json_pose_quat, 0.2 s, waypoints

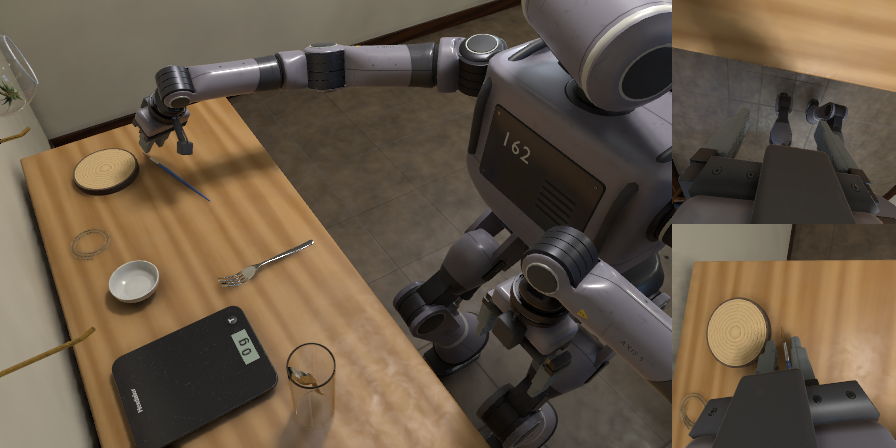R 621 -586 52, 29 -47 -83, -94 -32 -14, 22. L 345 194 120, 0 0 -100, 0 -100 0, 94. Camera 727 379 787, -33 -58 -75, -86 50 0
{"right": {"position": [0.621, -0.586, 0.052], "rotation": [0.107, 0.767, -0.573, 0.267], "gripper": 0.022}, "left": {"position": [0.345, 0.194, 0.120], "rotation": [0.000, 1.000, 0.000, 0.000], "gripper": 0.094}}

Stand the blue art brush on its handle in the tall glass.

{"right": {"position": [0.626, -0.584, 0.039]}, "left": {"position": [0.344, 0.194, 0.120]}}
